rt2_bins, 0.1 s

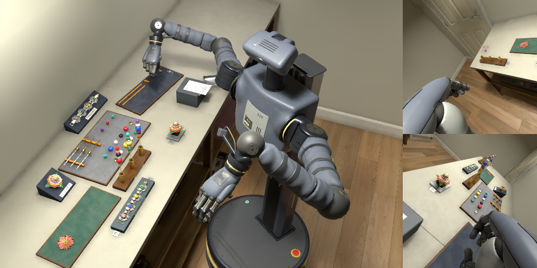R 200 -619 132, 4 3 -100, 75 66 5, 9, tips 17 30 106, 18 64 108, 6 44 74, -10 40 66, -21 39 59. L 531 300 374, 0 0 -100, -100 0 0, 96, tips 15 12 123, 21 -106 124, 4 -106 125, -13 -107 122, -28 -104 102. Base. Camera 1019 937 1420, -41 -59 -69, -83 56 1

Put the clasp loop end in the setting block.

0 114 114 123 128 127 130 231 128 128 128 128 128 128 128 128 128 128 128 128 128 128 128 128 128 128 128 128 128 0 128 128 128 128 128 128 128 128 128 128 128 128 128 128 128 128 128 128
